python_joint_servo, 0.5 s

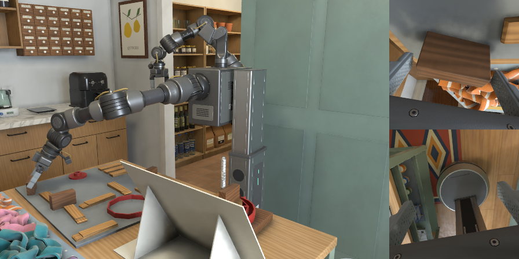R joints 149 -7 -132 99 -31 51 -159, 454 -13 354, 0 0 -100, 0 -100 0, 110. L joints 57 81 -75 70 -45 -21 -52, 467 793 58, 34 46 -82, -81 59 0, 105. Torso joints 737. Base. Camera -797 1483 563, 54 -81 -22, -83 -56 0
right.servo_j([2.607, -0.122, -2.297, 1.731, -0.533, 0.891, -2.767])
right.gripper.move(0.110)
left.servo_j([0.998, 1.405, -1.303, 1.224, -0.794, -0.374, -0.908])
left.gripper.move(0.105)
torso.move(0.737)
base.move(0.000, 0.000, 0.000)

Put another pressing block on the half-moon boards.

left.servo_j([0.996, 1.409, -1.303, 1.226, -0.790, -0.369, -0.908])
left.gripper.move(0.078)
